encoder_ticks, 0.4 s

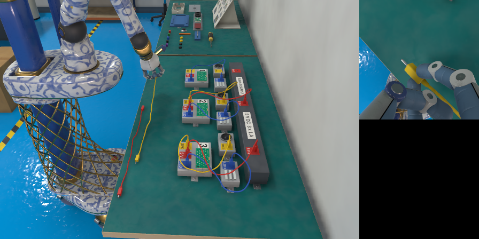R joints 39 30 30 140 53 16 12, 387 48 106, 16 43 -89, 25 -89 -38, 18, tips 0 29 103, 9 -1 143, -13 -1 144. Torso joints 588. Base. Camera 570 -1177 780, -5 79 -61, 100 5 -2
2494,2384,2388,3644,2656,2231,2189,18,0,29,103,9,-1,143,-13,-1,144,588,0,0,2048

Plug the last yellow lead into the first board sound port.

2359,2314,2518,3680,2721,1926,2118,3,0,29,103,-6,-2,135,3,-3,136,587,0,0,2048
